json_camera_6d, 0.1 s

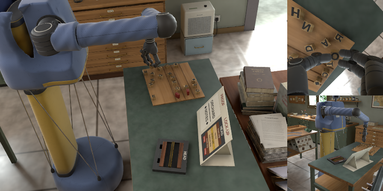R 54 -203 2137, 8 76 65, -63 -47 62, 17, tips 0 -21 158, 15 18 160, -15 19 160. Camera 1289, -7 -76 -64
{"arm": {"position": [0.054, -0.203, 2.137], "rotation": [-0.774, 0.455, -0.440, -0.628, -0.466, 0.623], "gripper": 0.017, "thumb": [0.000, -0.021, 0.158], "index": [0.015, 0.018, 0.160], "middle": [-0.015, 0.019, 0.160]}}

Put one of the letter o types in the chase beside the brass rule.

{"arm": {"position": [0.058, -0.187, 2.102], "rotation": [-0.801, 0.431, -0.416, -0.594, -0.481, 0.645], "gripper": 0.002, "thumb": [0.000, -0.017, 0.157], "index": [0.015, 0.015, 0.159], "middle": [-0.015, 0.017, 0.159]}}
